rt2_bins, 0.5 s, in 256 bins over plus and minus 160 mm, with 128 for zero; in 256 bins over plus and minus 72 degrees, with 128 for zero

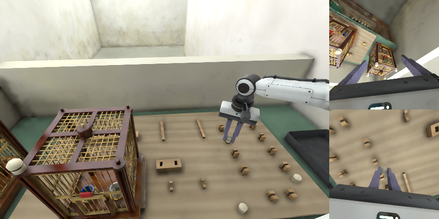R 445 -478 90, 1 -1 -100, 76 65 0, 22. L 340 382 430, 47 18 -87, -35 94 0, 128. Base. Head -25 37. Camera 149 -37 588, 72 -34 -60, -42 -91 0

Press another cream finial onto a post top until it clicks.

0 153 176 176 128 128 129 254 128 128 128 128 128 128 0 128 128 128 128 128
